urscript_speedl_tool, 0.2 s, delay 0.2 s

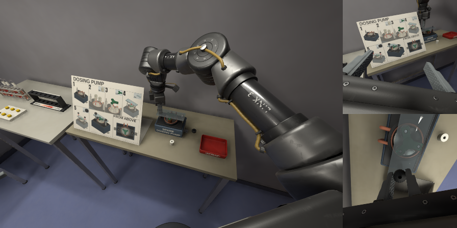R -61 475 527, 0 100 0, 20 0 -98, 25. L -549 384 190, 59 15 79, 73 34 -60, 110. Head -14 44. Camera 1467, 0 70 72, 100 0 0

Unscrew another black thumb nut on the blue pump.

speedl(in_tool([0.000, 0.000, 0.000, 0.00, 0.00, -2.08]), a=5) # right
rq_move(226) # right
speedl(in_tool([0.000, 0.000, 0.000, 0.00, 0.00, 0.00]), a=5) # left
rq_move(0) # left
set_head([0.00, 0.00])
